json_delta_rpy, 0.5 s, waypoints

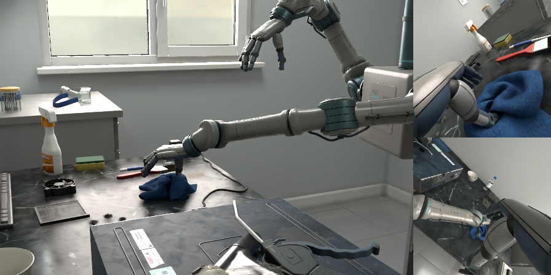R 493 0 376, 0 0 -100, 94 35 0, 93, tips 15 -10 122, 21 103 119, 4 105 123, -13 105 119, -28 101 98. L 789 -52 47, 30 -15 -94, -86 38 -34, 79, tips 15 1 122, 21 -95 122, 4 -92 123, -13 -90 121, -29 -93 103. Camera 855 1217 469, -15 -96 -23, -99 16 0

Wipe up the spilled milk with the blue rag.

{"right": {"position": {"x": 0.0, "y": 0.1, "z": 0.0}}, "left": {"grip": 0.86, "thumb": {"thumb_x": -0.3, "thumb_y": -0.4, "thumb_z": -0.4}, "index": {"index_x": 0.1, "index_y": 0.5, "index_z": 0.0}, "middle": {"middle_x": -0.3, "middle_y": -3.5, "middle_z": -0.3}, "ring": {"ring_x": 0.7, "ring_y": -4.8, "ring_z": -1.5}, "little": {"little_x": 0.5, "little_y": -2.5, "little_z": -1.0}}}
